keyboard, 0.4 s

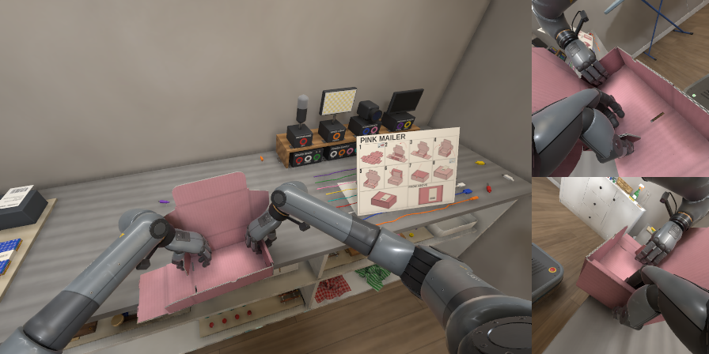R -11 650 409, 2 100 0, -94 1 -34, 5, tips 17 37 122, 25 58 124, 6 59 123, -14 61 120. L -217 639 347, -8 100 -6, -94 -9 -33, 40, tips 17 -16 123, 26 -77 123, 6 -68 124, -15 -68 120. Base. Camera 1476, 0 65 76, 100 0 0

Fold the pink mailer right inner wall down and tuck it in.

R> x5 L> d15 r58 s6 i1 q5 l1 x1 thumb 0 -1 1 index -1 8 2 ring -1 -1 1
